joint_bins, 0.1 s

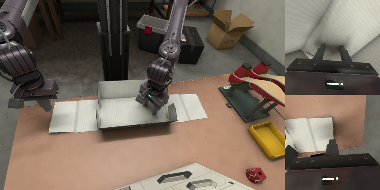R joints -22 5 17 97 -41 -73 33, 304 -309 72, 0 0 -100, -12 -99 0, 0. L joints -2 7 -31 75 -13 -69 -19, 352 73 14, 0 0 -100, -89 -46 0, 45. Torso joints 945. Base. Camera 685 -123 559, -58 26 -77, 29 95 11

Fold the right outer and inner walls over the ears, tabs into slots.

130 135 122 115 136 138 125 0 128 128 128 128 128 128 128 105 128 128 128 128
